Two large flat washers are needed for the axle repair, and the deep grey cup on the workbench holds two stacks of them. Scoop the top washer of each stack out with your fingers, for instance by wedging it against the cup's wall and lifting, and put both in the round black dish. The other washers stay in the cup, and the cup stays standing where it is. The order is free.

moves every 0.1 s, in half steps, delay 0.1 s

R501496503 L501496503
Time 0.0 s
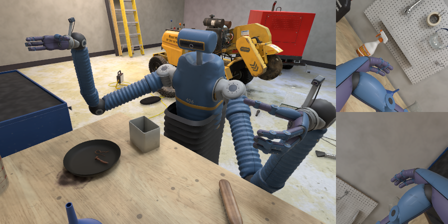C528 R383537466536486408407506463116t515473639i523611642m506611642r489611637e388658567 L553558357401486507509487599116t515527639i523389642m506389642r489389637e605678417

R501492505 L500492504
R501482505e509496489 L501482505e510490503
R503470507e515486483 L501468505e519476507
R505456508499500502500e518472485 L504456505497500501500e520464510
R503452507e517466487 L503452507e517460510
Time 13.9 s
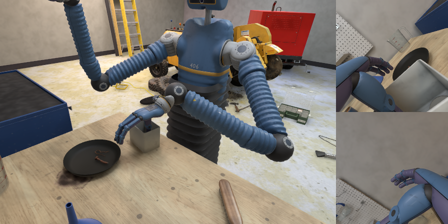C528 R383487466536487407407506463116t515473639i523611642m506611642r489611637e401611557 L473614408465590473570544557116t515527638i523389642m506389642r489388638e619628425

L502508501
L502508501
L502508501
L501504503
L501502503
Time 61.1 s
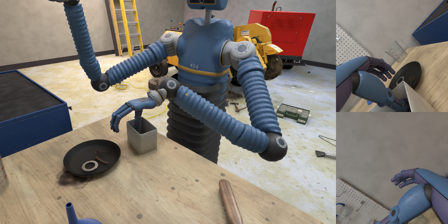C528 R383487466536487408407506463116t515473639i523611642m506611642r489611637e401611557 L464608418460587471570550551083t515509642i523410642m506412642r489412637e612627423

L504498505t500496500i500505500m500505500r500504500
L506498506t500497500i500505500m500504500r500504500
L506500506t500495501i500505500m500504500r500504500
L507500504t500495501i500505500m500504500r500504500
L507498504t500495501i500505500m500504500r500505500
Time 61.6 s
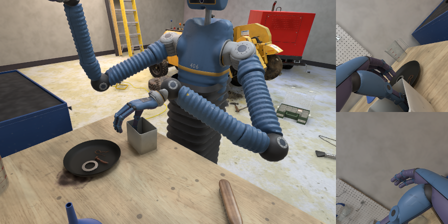C528 R383487466536487407407506463116t515473639i523611642m506611642r489611637e401611557 L465609419460587471570550551068t515502642i523418642m506419642r490418637e613627424

L507498504t500495501i500505500m500504500r500504500
L506500506t500495501i500505500m500504500r500504500
L506500506t500496501i500504500m500504500r500504500
L507500504t500496500i500504500m500504500r500504500
L507500504t500496500i500504500m500504500r500504500
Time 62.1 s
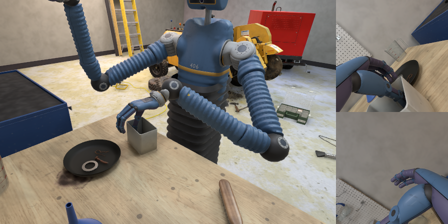C528 R383487466536487407407506463116t515473639i523611642m506611642r489611637e401611557 L467610420460587471570550551054t515494644i523426642m506426642r490425638e615628424

L507500504t500496500i500505500m500504500r500504500
L507500504t500495501m500504500r500504500
L507500504t500495500i500504500m500504500r500504500
L506500506t500495500i500504500m500504500r500504500
L507498504t500496500i500504500m500505500r500504500
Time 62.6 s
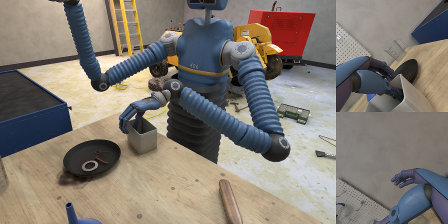C528 R383487466536487407407506463116t515473639i523611642m506611642r489611637e401611557 L468611421460587471570550551040t515487644i523432642m506432642r490432637e616628424

L505498503t499495500i500504500r500504500
L505500503t500494501i500504499r500505500
L504500505t500482501i499510497m500504498r500504500
L503500502t500498500i500503500m500503500r500502500
Lt500500499i501502501m500504500r500504500
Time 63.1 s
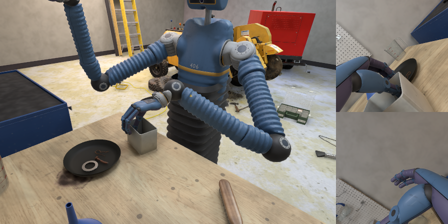C528 R383487466536487407407506463116t515473639i523611642m506611642r489611637e401611557 L469611422460587471570550551017t515472646i522442641m506438641r490438637e617629425

L502500501t500505499m500503501r500503500
Lt500492500i500503499m500501500
Lt500499500i500501500
Lt500495500i499503499m500502499
Lt500502500i500499501m500501501
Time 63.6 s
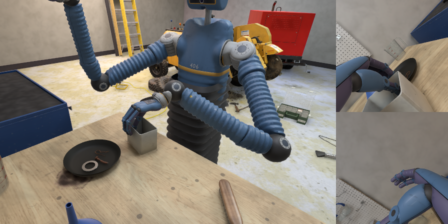C528 R383487466536487407407506463116t515473639i523611642m506611642r489611637e401611557 L469612422460587471570550551014t515472645i523444642m506442642r490441637e617629425

Lt500500499i500500501m500501501r500502500
L501500503t500497499i500503500m500503500r500505500
L501502503i500505500m500506500r500505500
Lt500495500i500505500r500505500
Lt500501500i500505500m500505500r500500499
Li500500499m500506500r500500499
